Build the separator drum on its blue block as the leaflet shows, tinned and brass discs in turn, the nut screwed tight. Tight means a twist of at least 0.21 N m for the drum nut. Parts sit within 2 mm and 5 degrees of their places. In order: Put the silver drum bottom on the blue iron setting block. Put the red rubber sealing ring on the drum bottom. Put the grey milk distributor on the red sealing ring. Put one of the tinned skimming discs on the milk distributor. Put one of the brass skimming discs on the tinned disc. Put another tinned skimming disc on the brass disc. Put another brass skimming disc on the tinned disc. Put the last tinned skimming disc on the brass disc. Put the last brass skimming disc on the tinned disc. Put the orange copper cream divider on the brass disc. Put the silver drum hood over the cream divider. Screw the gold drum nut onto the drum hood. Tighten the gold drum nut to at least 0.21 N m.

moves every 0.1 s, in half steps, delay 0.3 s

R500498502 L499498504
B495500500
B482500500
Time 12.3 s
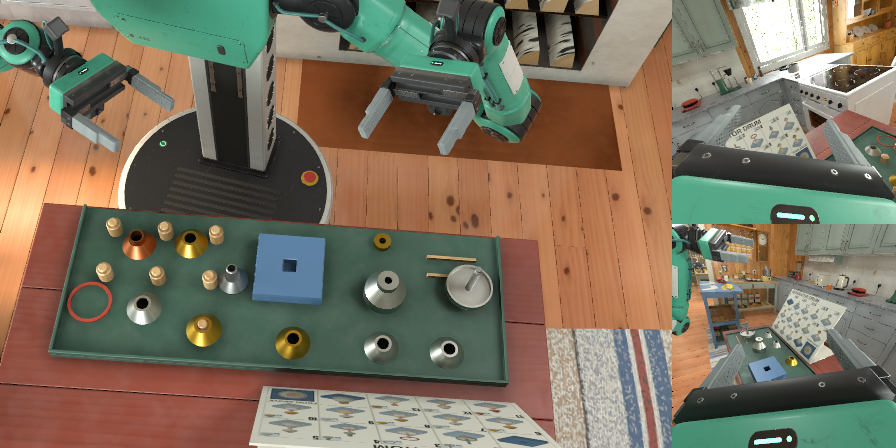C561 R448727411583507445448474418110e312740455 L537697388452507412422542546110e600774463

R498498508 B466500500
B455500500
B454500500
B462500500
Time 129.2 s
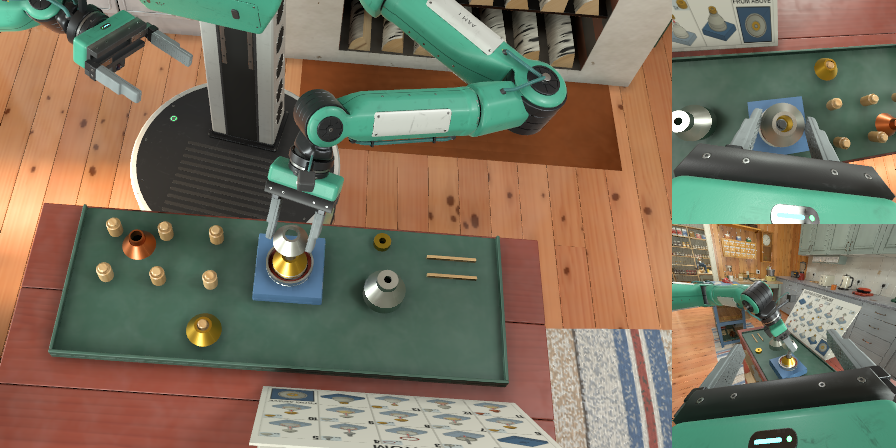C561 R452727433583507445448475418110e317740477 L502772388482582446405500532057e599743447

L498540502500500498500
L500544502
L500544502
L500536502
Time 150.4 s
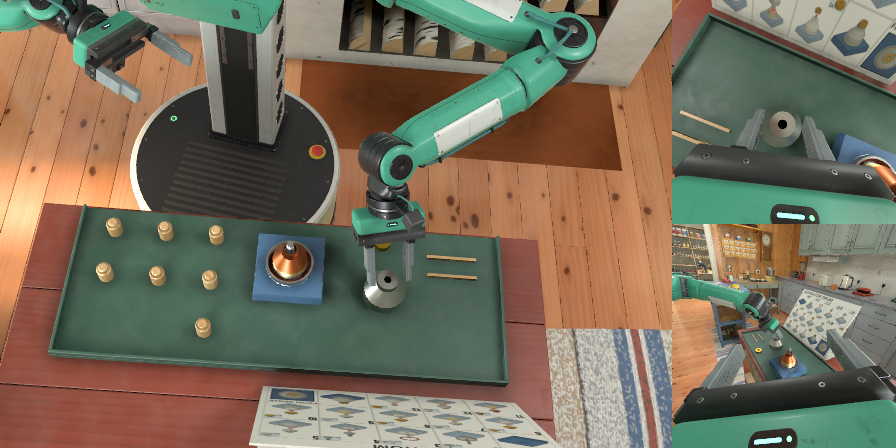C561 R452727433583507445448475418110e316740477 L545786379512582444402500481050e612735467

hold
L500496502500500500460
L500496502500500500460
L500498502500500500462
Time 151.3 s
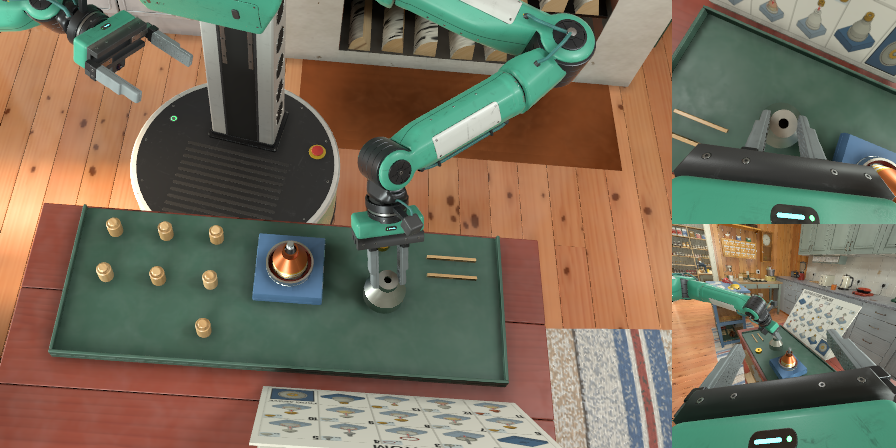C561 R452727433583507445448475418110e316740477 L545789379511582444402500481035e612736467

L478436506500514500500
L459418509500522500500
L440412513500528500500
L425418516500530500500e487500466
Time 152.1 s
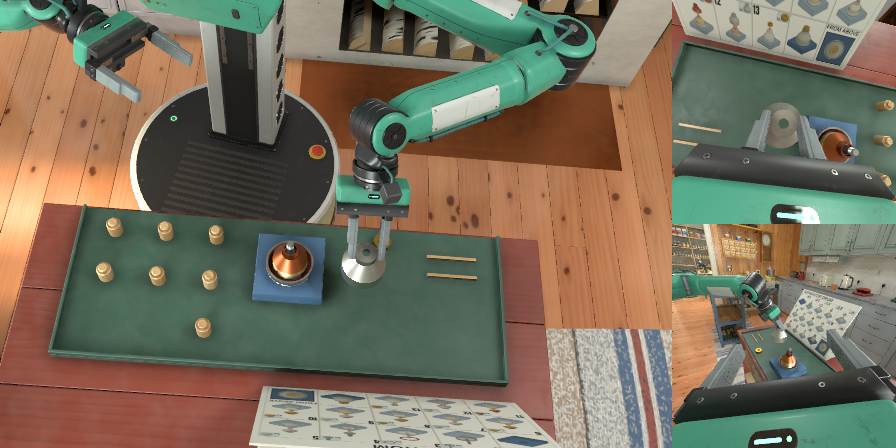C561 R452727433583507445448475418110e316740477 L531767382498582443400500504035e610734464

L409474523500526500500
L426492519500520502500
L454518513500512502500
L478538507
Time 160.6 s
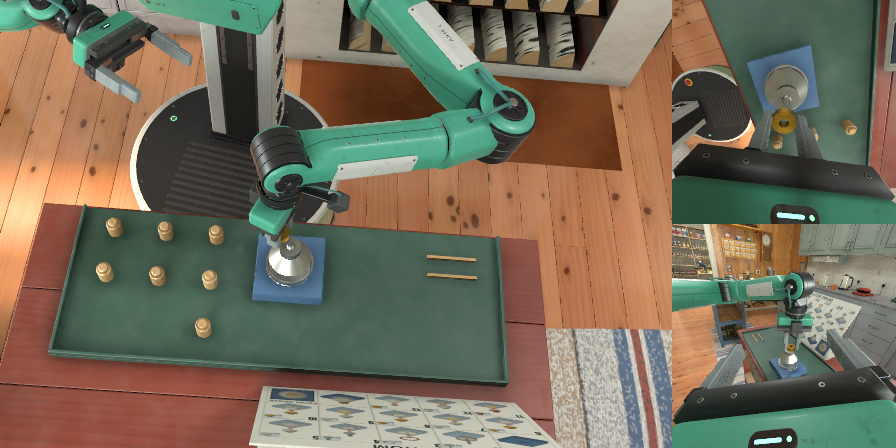C561 R452727433583507445448475418110e316740477 L498772392500600500455500411030e581737428

L512512501
L504514501
L500512502
L500510502
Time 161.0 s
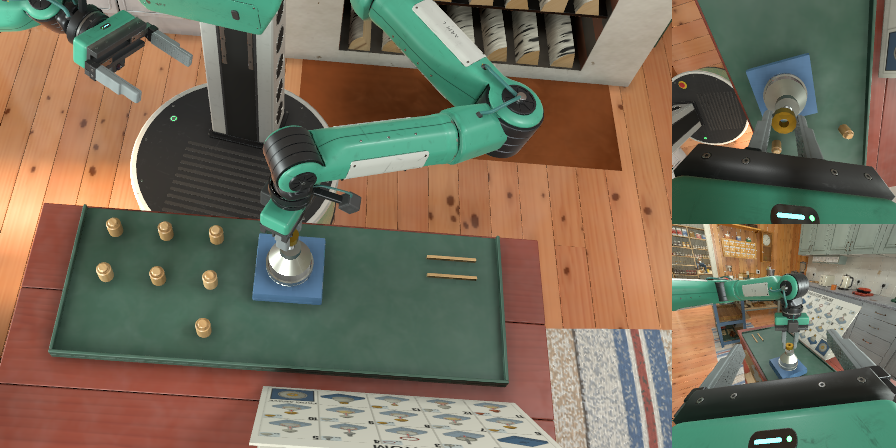C561 R452727433583507445448475418110e316740477 L502774391499600496455496411030e586737431

hold
hold
L500508500
L498504498
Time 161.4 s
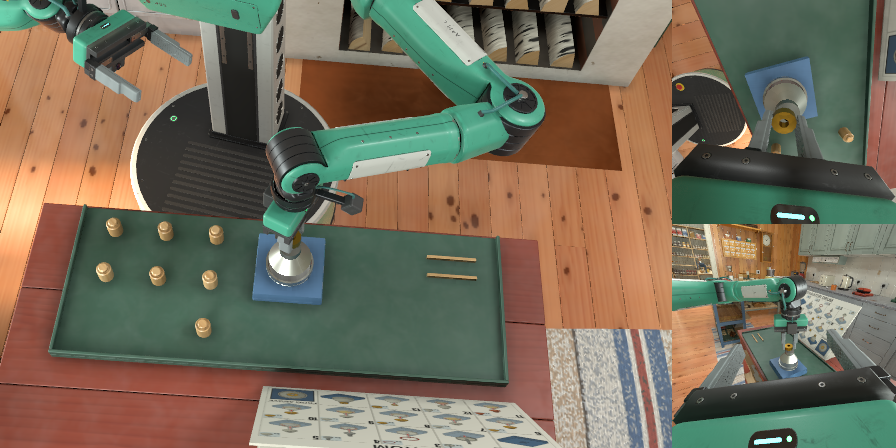C561 R452727433583507445448474418110e316740477 L503775391499600495455495411030e586737432

L499504496
hold
L500504502
L499504504
hold
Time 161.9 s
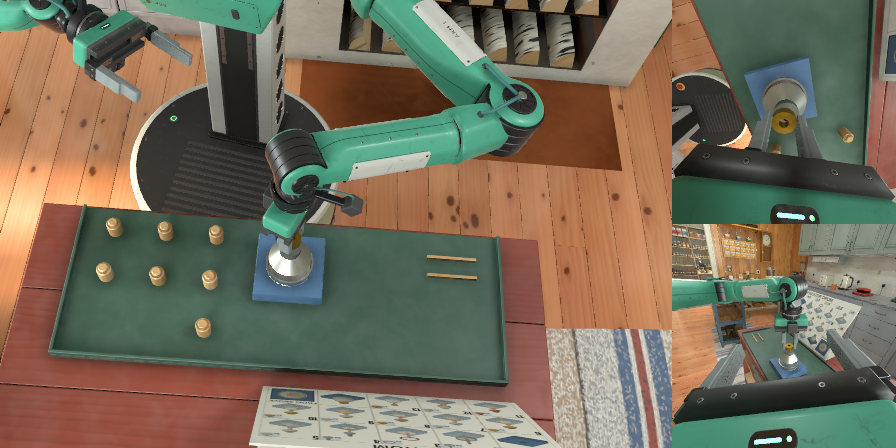C561 R452727433583507445448475418110e316740477 L503775390499600495455496411030e586738431

hold
L503504507
L504504509
L505504507
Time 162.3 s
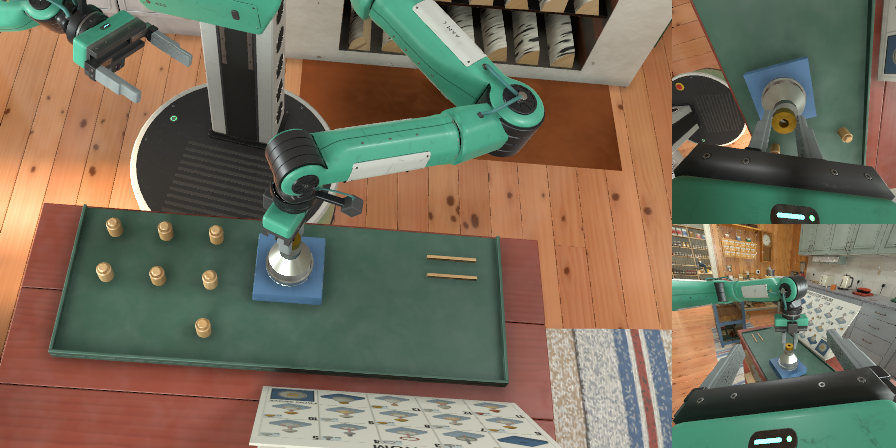C561 R452727433583507445448475418110e316740477 L503775390499600495455495411030e586738431

L505504505
L502504502
L500504502
L498504502
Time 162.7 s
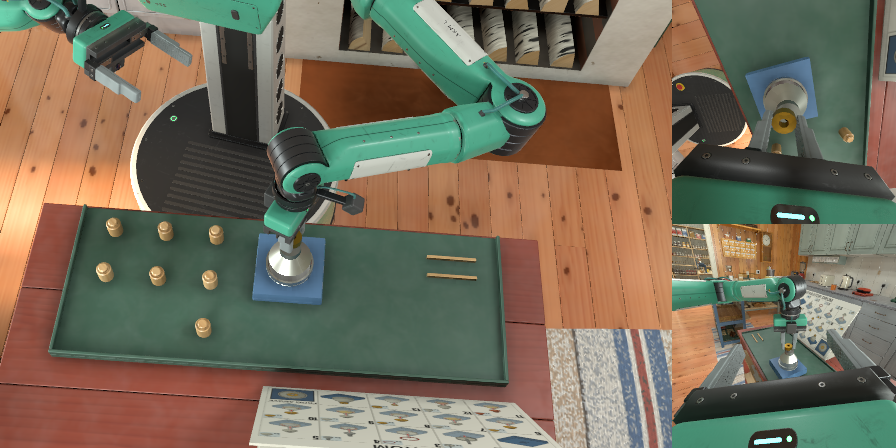C561 R452727433583507445448475418110e316740477 L503775391499600495455495411030e587738432

hold
hold
L496504501
L493504503
L493504505
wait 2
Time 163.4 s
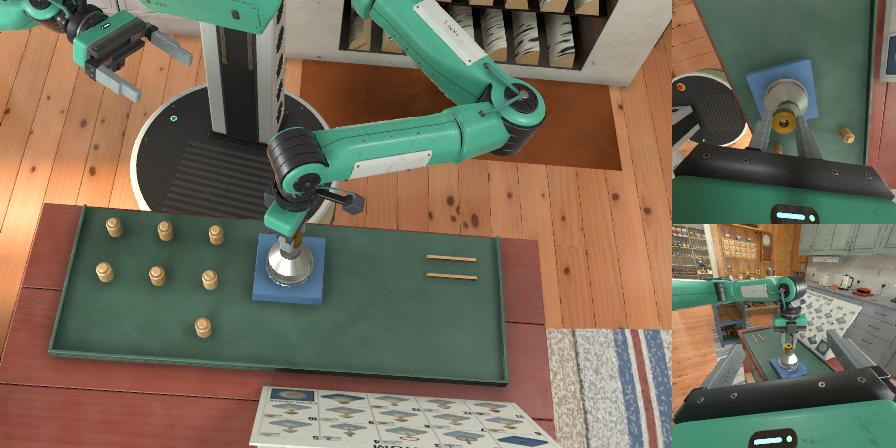C561 R452727433583507445448475418110e317740477 L503775391499600495455495411030e586738432

L500504502
hold
L500504500
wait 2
L502504498
L505504497
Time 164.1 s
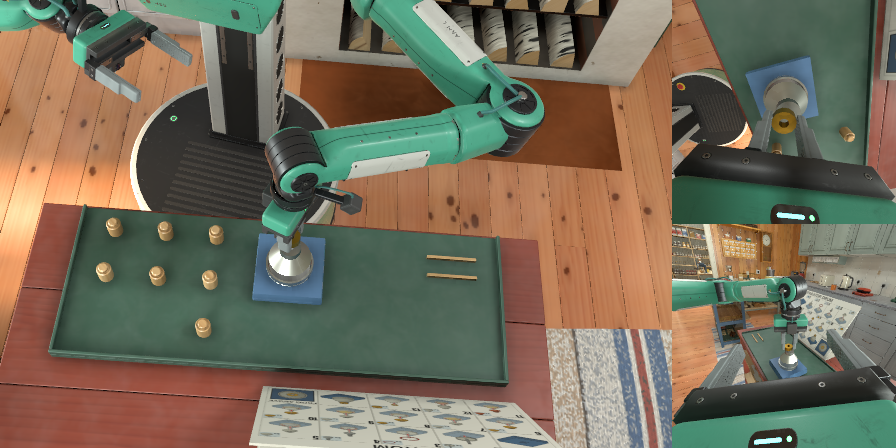C561 R452727433583507445448475418110e316740477 L502775391499600495455496411030e586738432

L505504497
L505504497
L502504500
L500504502
L499504504
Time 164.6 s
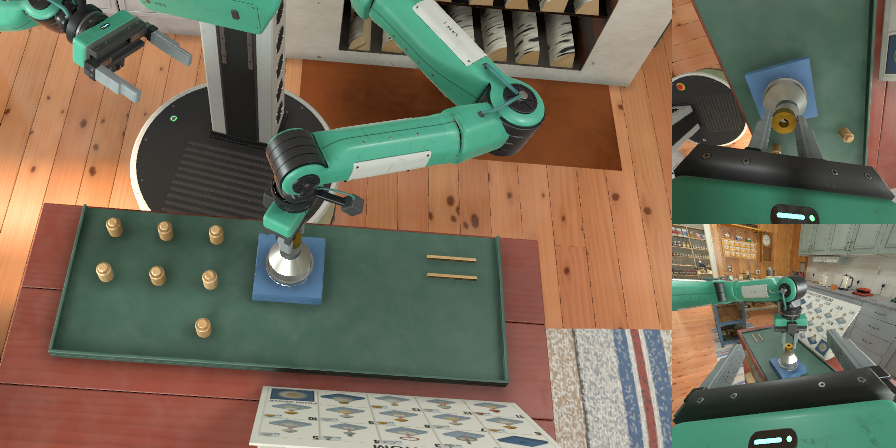C561 R452727433583507445448475418110e316740477 L503775391499600495455495411030e586738432

hold
hold
L499498504
L499494504
L496492499506500499500
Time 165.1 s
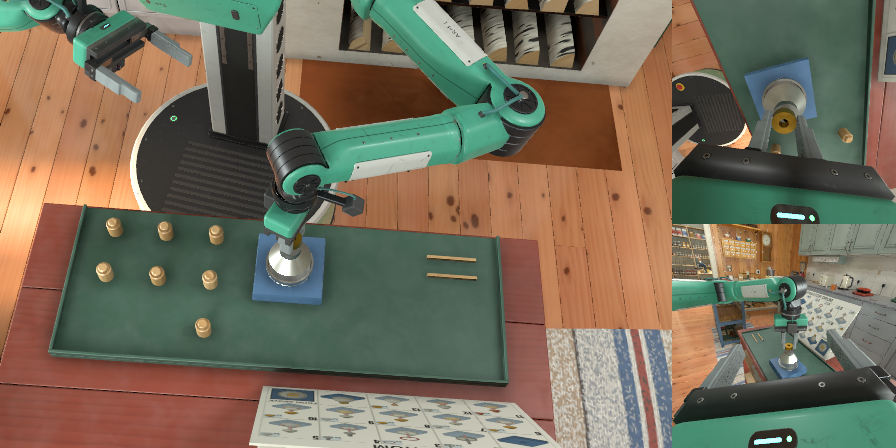C561 R452727433583507445448475418110e316740477 L503775390499600495455495411030e586738432

L493492494510500500500
L495494495
hold
L500496502500500500500
hold
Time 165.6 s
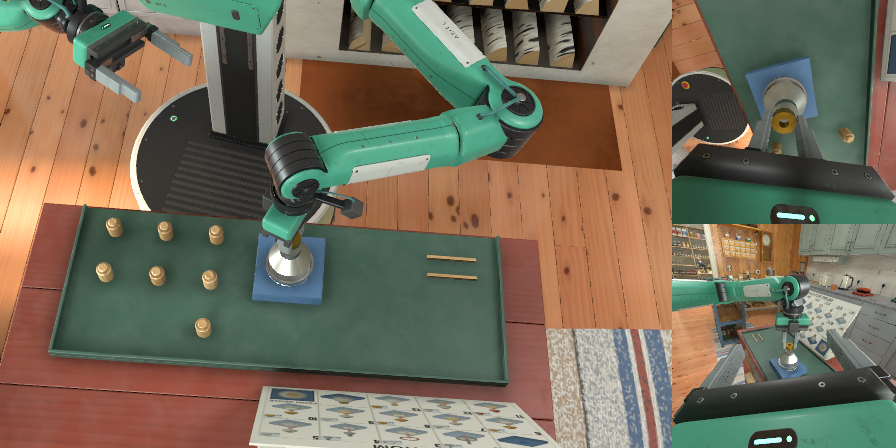C561 R452727433583507445448475418110e316740477 L502774390499600499455499411030e585738430

L500500502
L500506502
L500512502
L500512502
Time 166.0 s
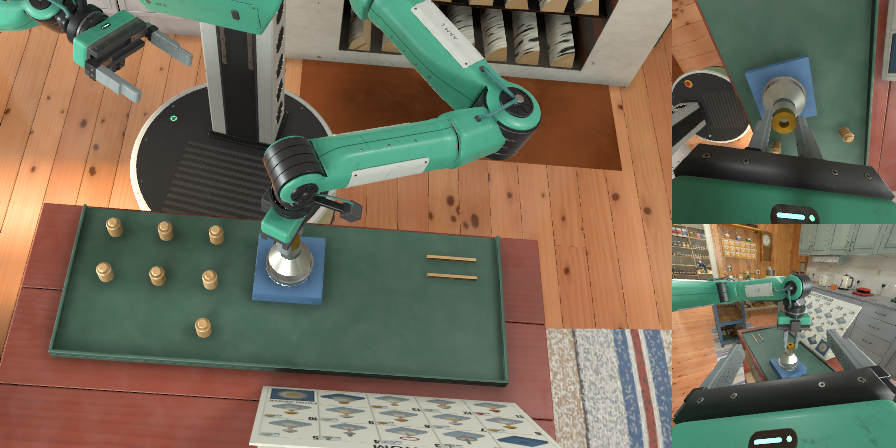C561 R452727433583507445448475418110e317740477 L502774389499600500455500411030e584737430

L502508502
L500504502
hold
hold
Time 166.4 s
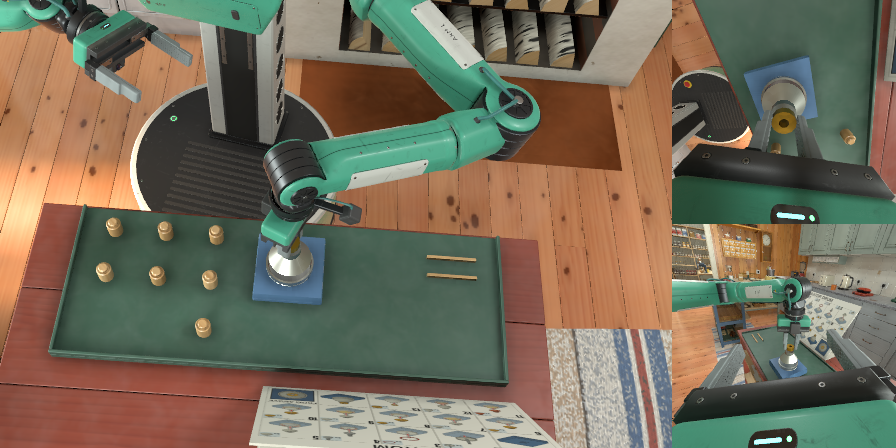C561 R452727433583507445448475418110e317740477 L502776389499600501455500411030e584738430

L500502502500544500500
L500502502500588500500
L500502502500608500500
L500502502500608500500
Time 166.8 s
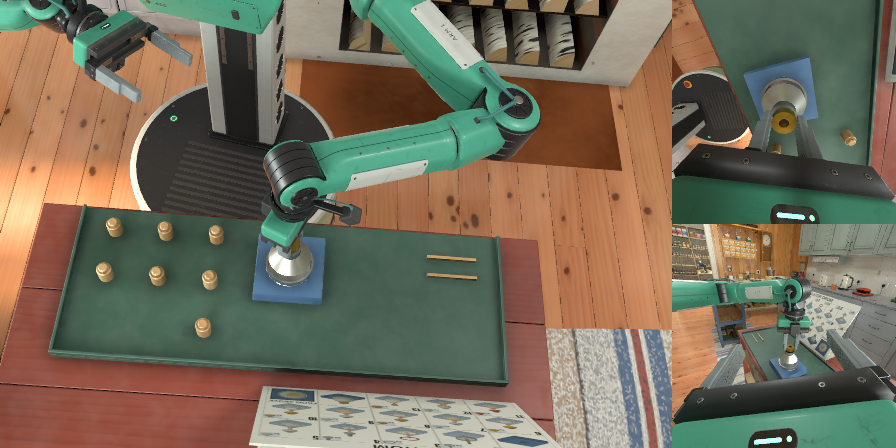C561 R452727433583507445448475418110e316740477 L502777389499600501453500412030e584738430

L500502502500610502500e500494500
L500502502500610502500
L500502502500610502500
L500502502500608502500
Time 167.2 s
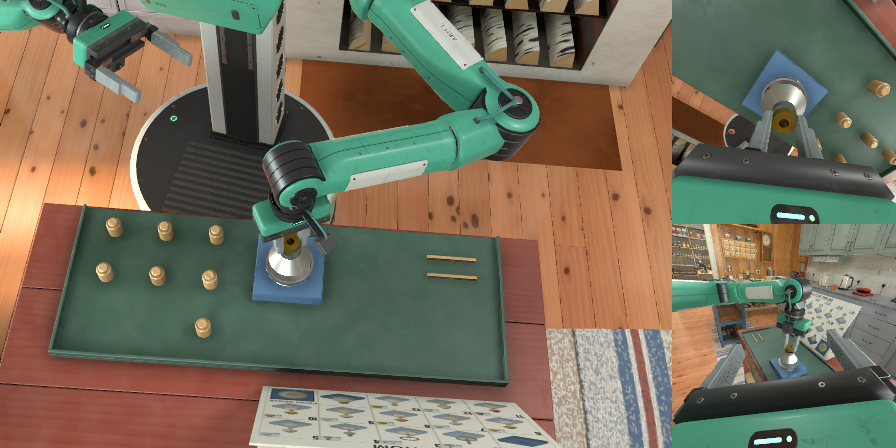C561 R452727433583507445448475418110e316740477 L502777389500600501405500468030e584738430

L500502502500608502500
L500502502500610502500
L500502502500610502500
L500502502500610502500e502494500
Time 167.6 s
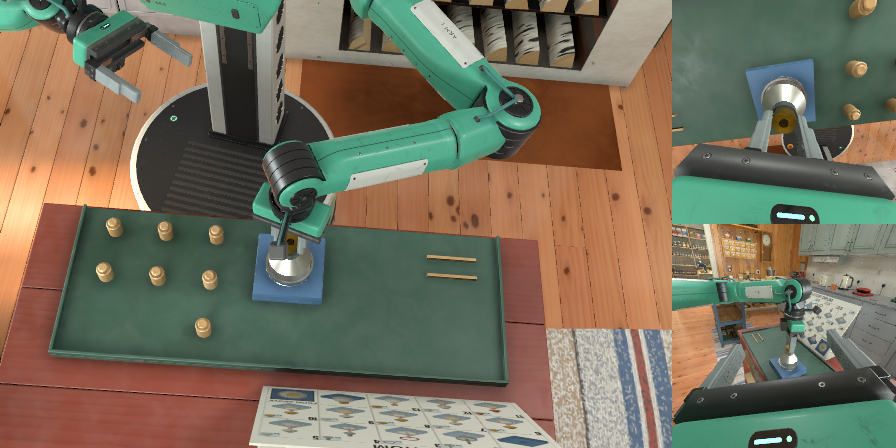C561 R452727433583507445448475418110e316740477 L502777389500600501410500544030e584737430

L500502502500608502500
L500502502500608500500
L499502504500608500500
L499502504500610500500
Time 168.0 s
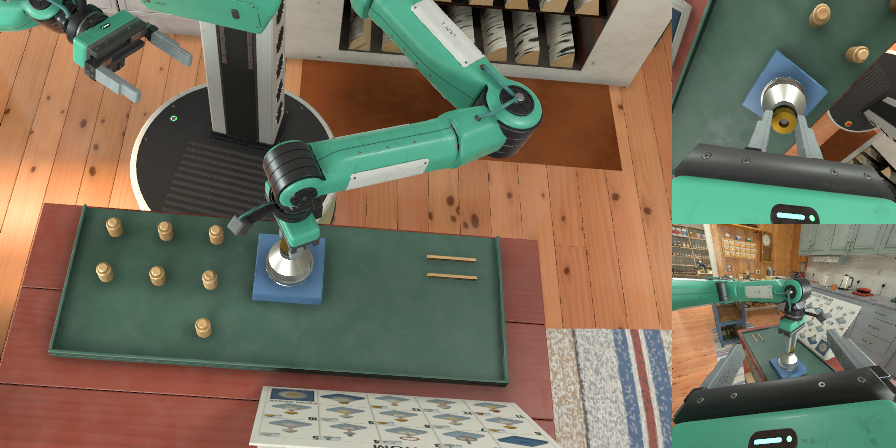C561 R452727433583507445448475418110e316740477 L502777389500600500469500595030e585737430

L499502504500610500500
L499502504500610502500
L499502504500608502500
L499502504500608500500e498492498
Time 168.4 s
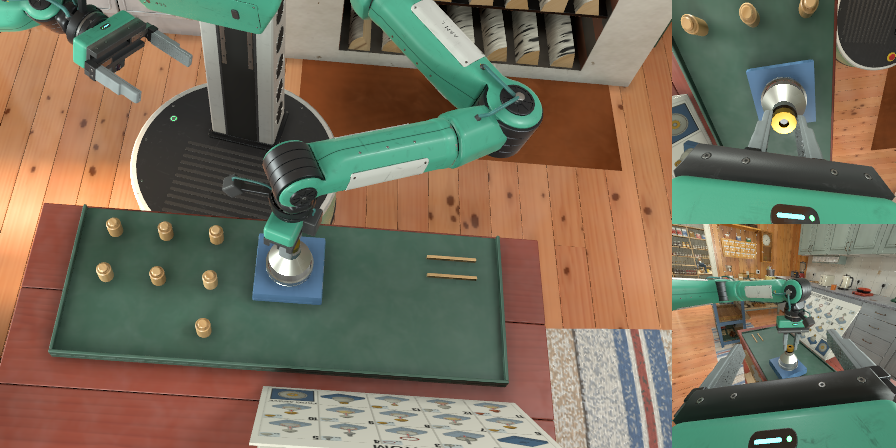C561 R452727433583507445448475418110e316740477 L502777389500600500545500590030e585736430

L499502504500610500500
L499502504500610500500
L499502504500608500500
L499502504500608500500
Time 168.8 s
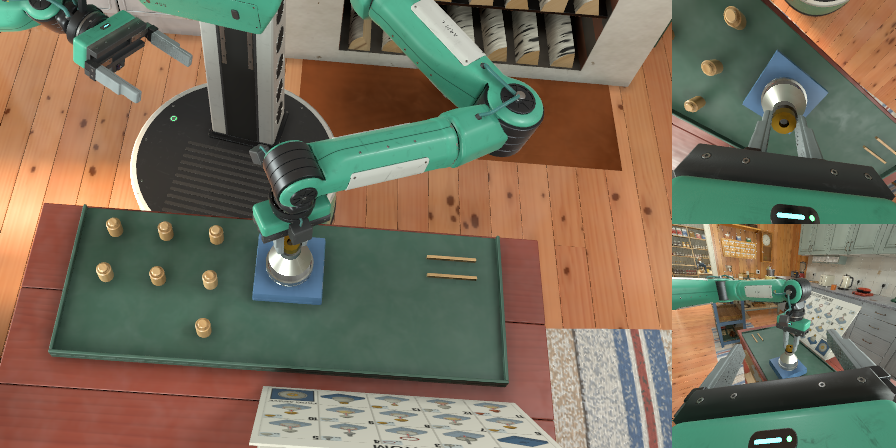C561 R452727433583507445448475418110e316740477 L502777389500600500595500532030e585736430

L499502504500610500500
L499502504500602500510
L499500504500566500509
L499500504500518500500
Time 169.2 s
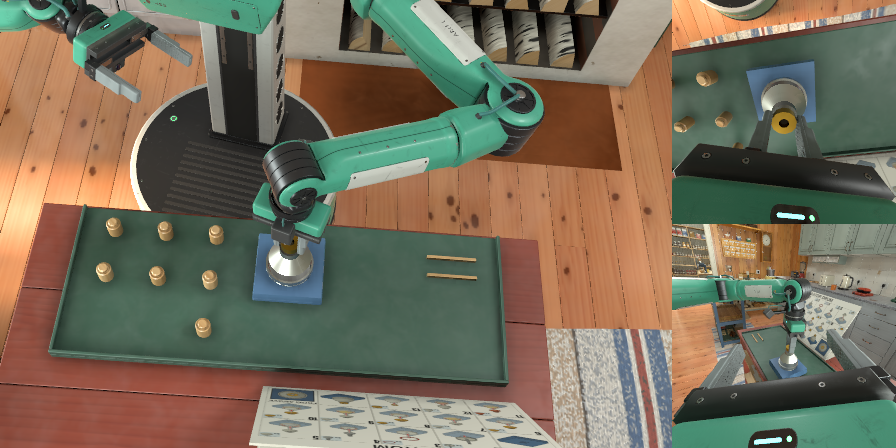C561 R452727433583507445448475418110e316740477 L502777389500600500590500456030e585735430

L500498502500458500500
L500498502500412500500e497496497
L500496502500392500500
L500496502500388500500
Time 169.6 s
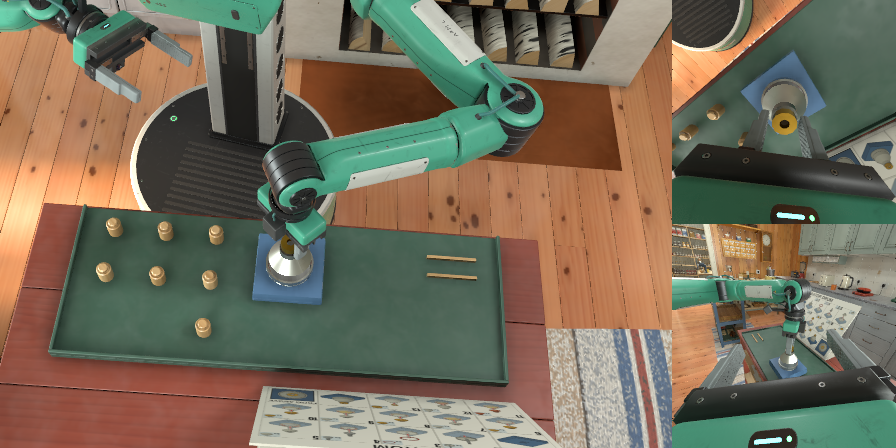C561 R452727433583507445448475418110e316740477 L502777390500600500570500429039e585735430

L500498502500386500500
L500500502500386500500
L500498502500386500500
L500498502500386500500
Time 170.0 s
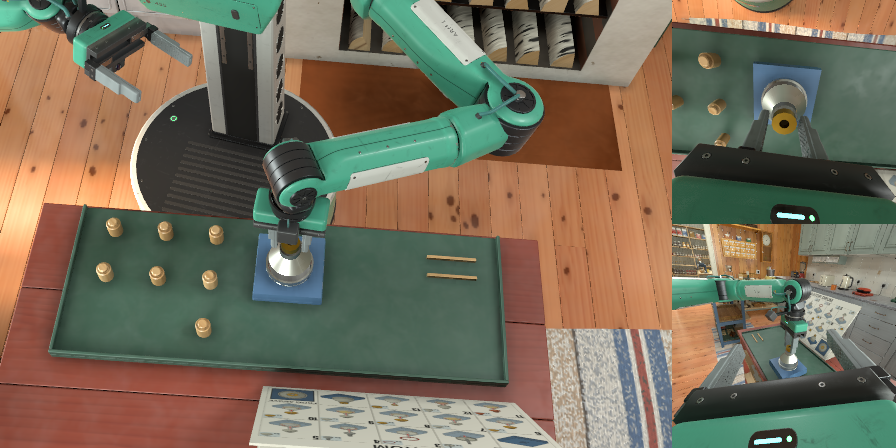C561 R452727433583507445448475418110e317740477 L502777390500600500600500498039e585735430

L500498502500386500500e497496497
L500498502500386500500
L500496502500386500500
L500498502500388500500
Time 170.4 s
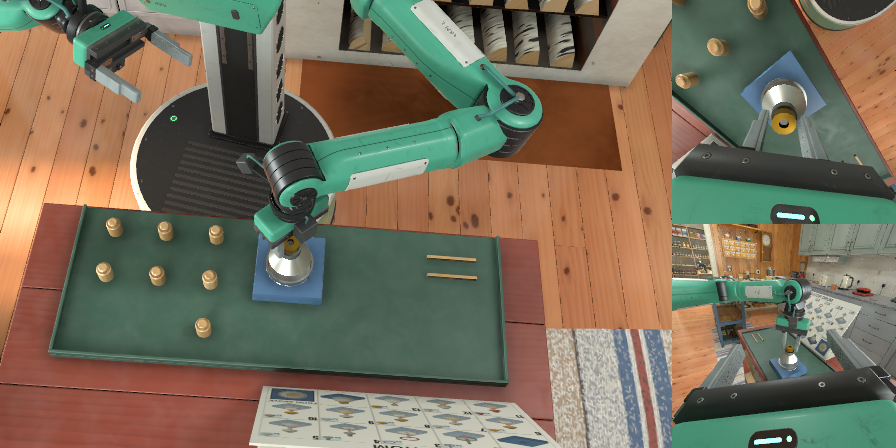C561 R452727433583507445448475418110e316740477 L502777389500600500577500564039e585736430

L500498502500388500500
L500498502500386500500
L500498502500386498500
L500500502500386498500
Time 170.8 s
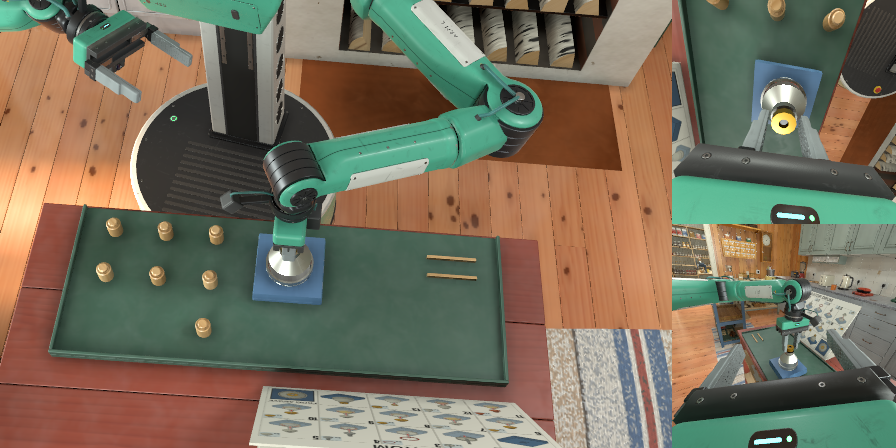C561 R452727433583507445448475418110e316740477 L502777389499600500505500600039e585736430

L500498502500386500500e500502500
L500498502500386500500
L500498502500386500500
L500498502500388500500
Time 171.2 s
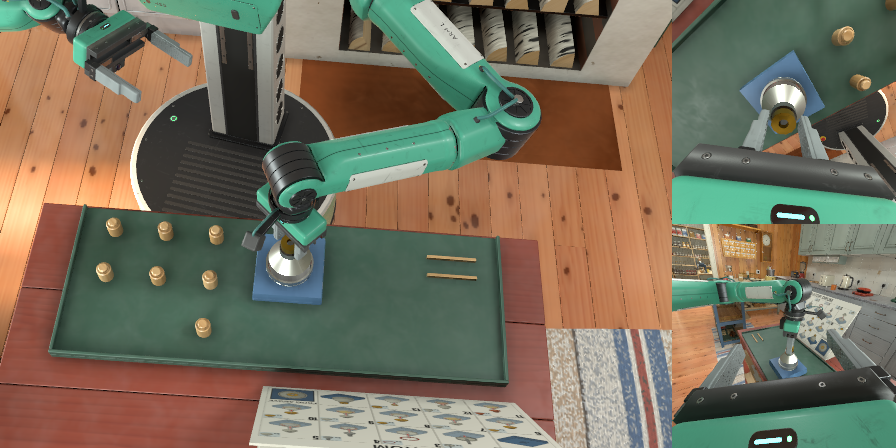C561 R452727433583507445448475418110e316740477 L502777389500600501423499564039e584737430

L500498502500388498500
L500498502500386498500e498498498
L500498502500386498500
L502498502500386500500
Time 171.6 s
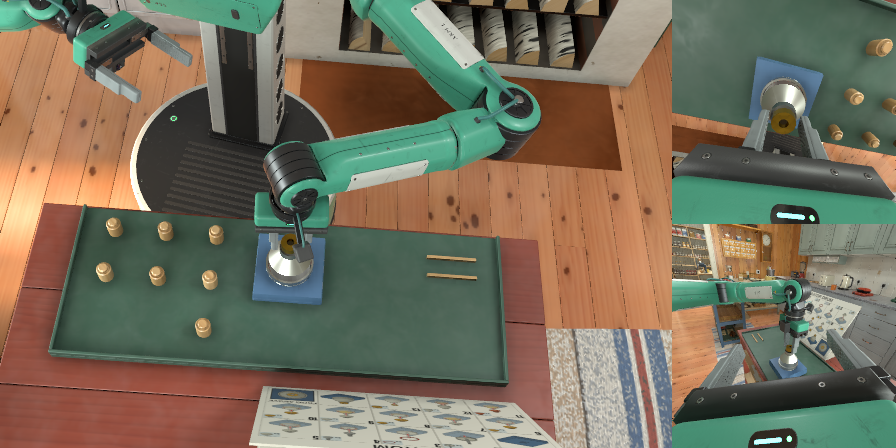C561 R452727433583507445448475418110e317740477 L502777389499600501401499488039e584738430

L500498502500386500500
L500498502500394500500
L500498502500434500500
L500498502500474500500
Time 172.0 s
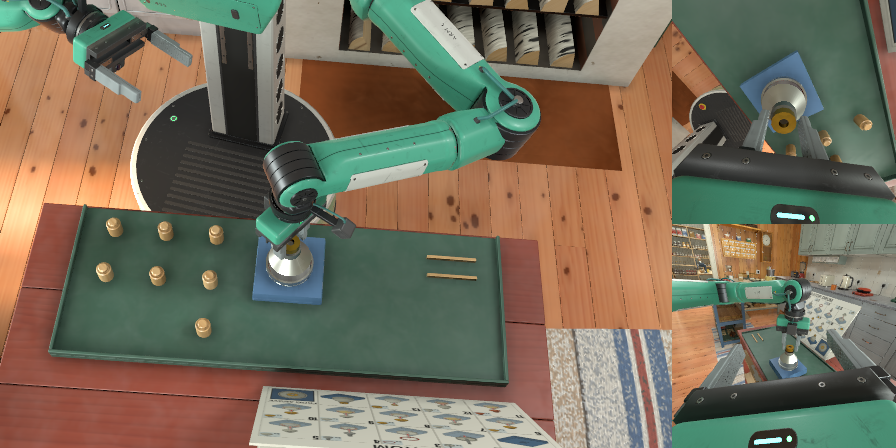C561 R452727433583507445448475418110e317740477 L502777389499600501442500419039e584738430

hold
L499498504500500500461
hold
hold
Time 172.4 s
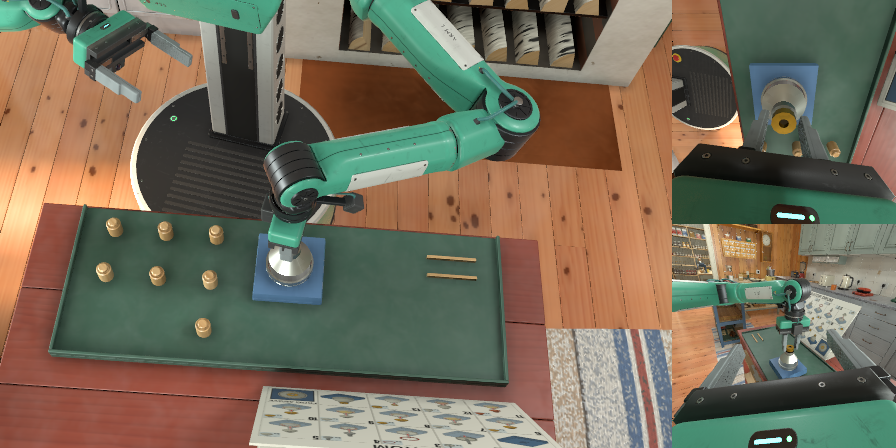C561 R452727433583507445448475418110e316740477 L502777389499600500478500402039e584739430

hold
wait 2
L500498502500546500500
L500498502500592500500
L500498502500612500500e500492498
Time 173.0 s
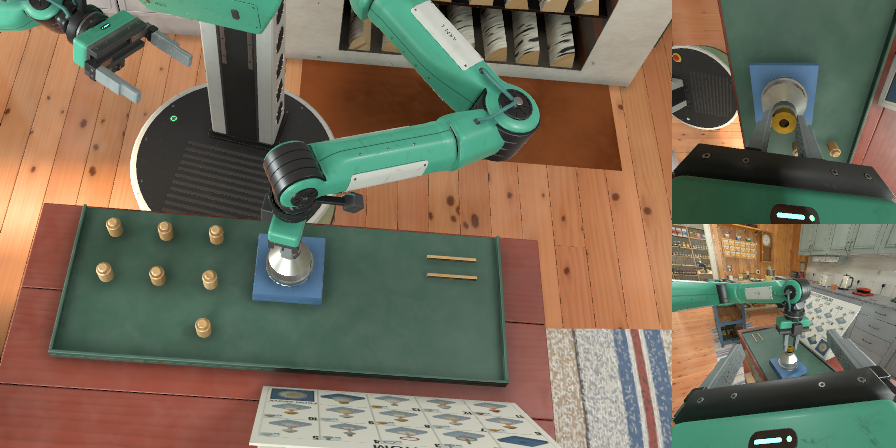C561 R452727433583507445448475418110e316740477 L502777389499600500479500402030e584739430

L500498502500614500500
L500498502498614500500
L500498502498614502500
L500498502500614502500
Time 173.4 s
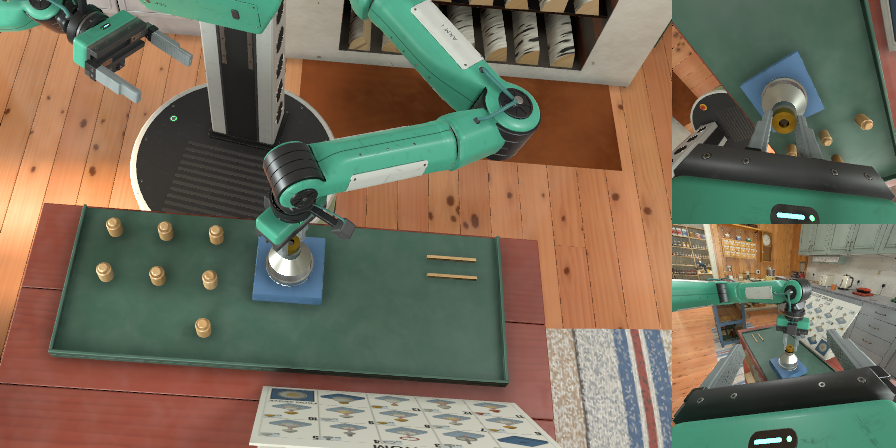C561 R452727433583507445448475418110e317740477 L502777389500600501426500433030e584738430

L500498502500614502500
L500498502500612502500
L500498502500612502500e502494500
L498498502500614502500
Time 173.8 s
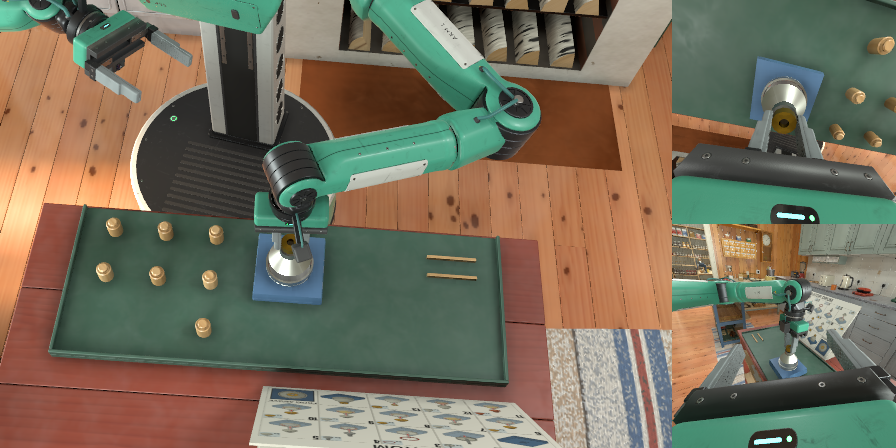C561 R452727433583507445448475418110e317740477 L502777390500600501400500509030e584738430

L498498502500614502500
L498498502500614502500
L498498502500614502500
L498498502502614502500
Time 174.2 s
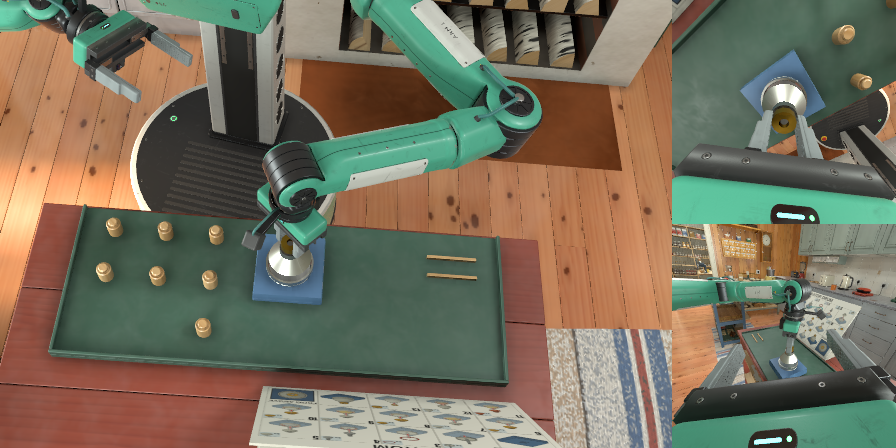C561 R452727433583507445448475418110e317740477 L502777389500600500439500579030e585737430

L498498502502614502500e498492498
L497498503500614502500
L499498504500614500500
L499498504500614500500
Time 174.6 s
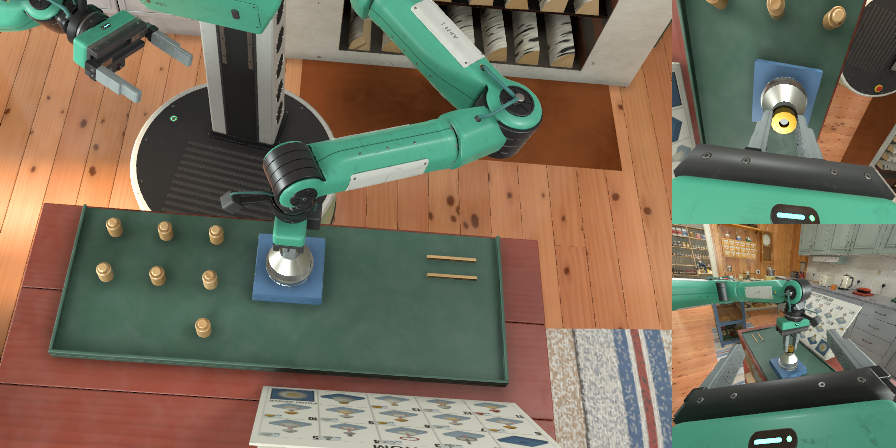C561 R452727433583507445448475418110e317740477 L502777389500600501516500599030e585737430

L499498504500614502500
L499498504500614500500
L499498504500612500500
L500498502500612502500
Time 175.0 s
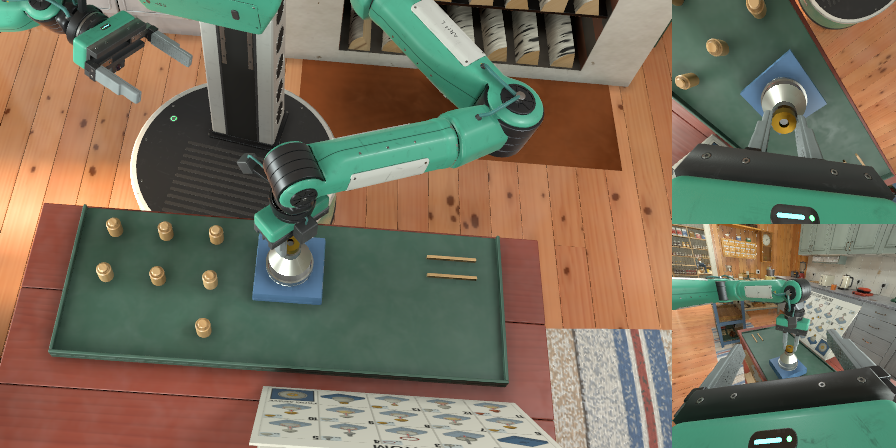C561 R452727433583507445448475418110e316740477 L502777389500600500577500563030e585736430

L500498502500614500500e498494498
L500498502500614500500
L500498502500606502510
L500498502500568502509
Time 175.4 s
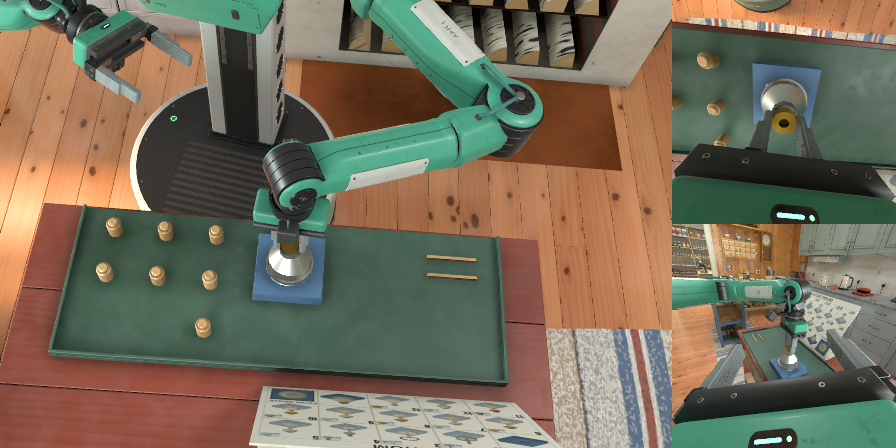C561 R452727433583507445448475418110e316740477 L502777389500600500597500477030e585736430

L500498502500526500500
hold
L500500502500492500500
L500500502500454500500
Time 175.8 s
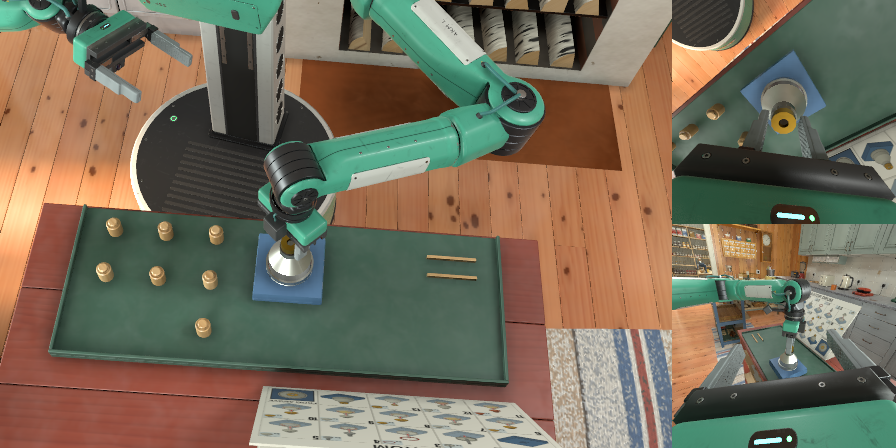C561 R452727433583507445448475418110e316740477 L502777389499600500566501425039e585735431

L500498502500414500500
L500498502500392500500
L499498504500386500500e495500497
L499498504500386500500
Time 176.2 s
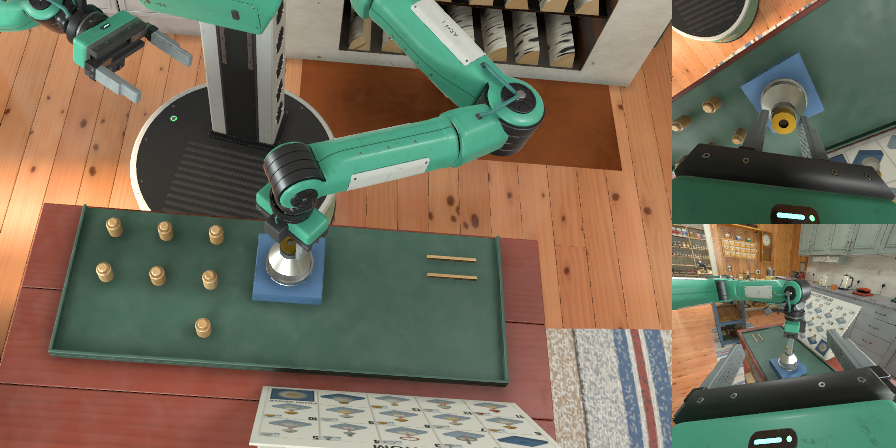C561 R452727433583507445448475418110e317740477 L502777389500600500581501441039e585735431

L500496502500386500500
L500498502502386500500
L500498502502388500500
L500498502500388498500e498498498
